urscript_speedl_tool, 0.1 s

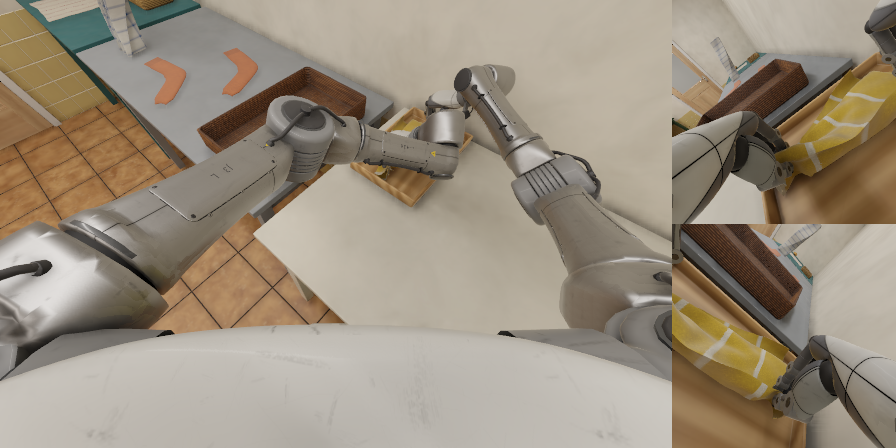R 330 559 708, 9 99 14, -70 -3 71, 0, tips 16 37 134, 24 50 134, 6 51 135, -11 51 131. L 176 561 539, 0 100 5, 69 4 -72, 0, tips 18 -49 132, 26 -65 135, 6 -65 135, -11 -60 131. Base. Head 0 60. Camera 619, 0 87 49, 100 0 0

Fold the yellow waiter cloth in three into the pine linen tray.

speedl(in_tool([-0.005, -0.051, 0.005, 0.29, 0.02, 0.00]), a=5) # right
rq_move(255) # right
set_thumb([0.000, 0.000, 0.000]) # right
set_index([0.000, 0.000, 0.000]) # right
set_middle([0.000, 0.000, 0.000]) # right
set_ring([0.000, 0.000, 0.000]) # right
speedl(in_tool([0.004, 0.052, 0.001, -0.32, 0.00, -0.01]), a=5) # left
rq_move(255) # left
set_thumb([0.000, 0.000, -0.009]) # left
set_index([0.000, 0.000, 0.000]) # left
set_middle([0.000, 0.000, 0.000]) # left
set_ring([0.000, 0.000, 0.000]) # left
set_base([0.000, 0.000, 0.00])
set_head([0.00, 0.00])
